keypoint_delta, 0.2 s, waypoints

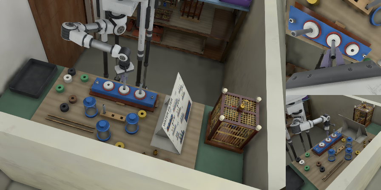R -36 1253 1061, 1 100 0, -92 1 -40, 15. Base. Camera 1446, 5 80 60, 100 -7 0

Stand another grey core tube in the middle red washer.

R498509501488500493515500504 B499500500
